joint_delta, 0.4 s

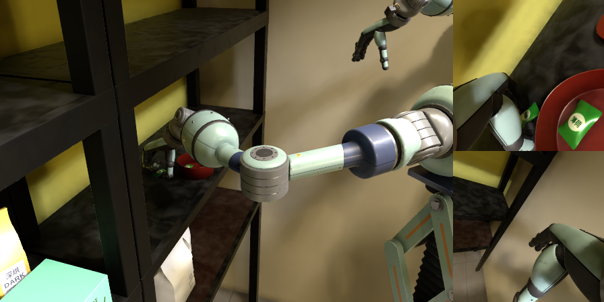R joints 136 17 -84 110 -80 96 -86, 383 30 279, 0 0 -100, 100 0 0, 96, tips 15 -12 123, 21 106 124, 4 106 125, -13 107 122. L joints 42 85 -39 87 57 -63 29, 510 671 -4, -7 20 -98, -89 -45 -2, 14, tips 16 -26 106, 18 -66 107, 6 -43 74, -10 -40 66. Torso joints 486. Camera -473 951 568, 80 -41 -44, -46 -89 -1

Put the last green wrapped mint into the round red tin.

R500498499498500500499500 L499498498497500501497493t501496501i501506501m500500500r500500500
